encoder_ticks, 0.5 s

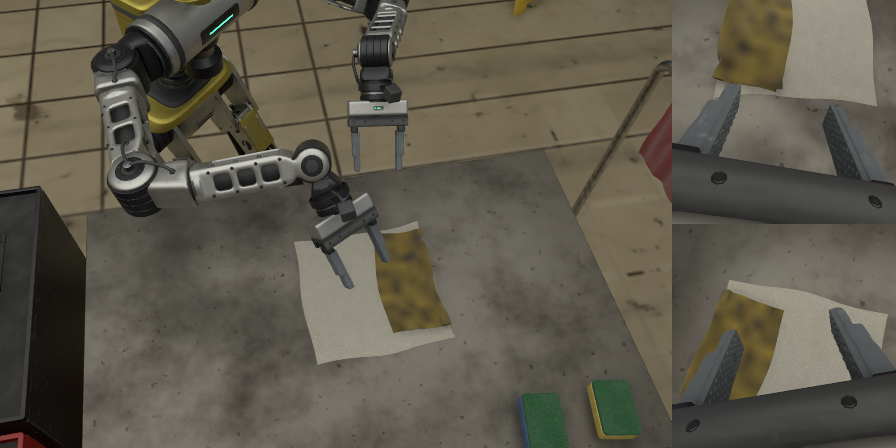R joints 97 42 -86 83 -125 75 61, 648 -275 1027, 68 -21 -71, -29 -96 0, 72. L joints 81 17 -65 90 -112 68 16, 544 -68 1021, 44 -57 -69, -80 -60 -1, 69. Torso joints 346. Camera 886 -750 1986, -29 46 -84, 83 56 2
3150,2526,1067,2998,629,2907,2740,72,2965,2246,1311,3072,770,2817,2228,69,346

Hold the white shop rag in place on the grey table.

done
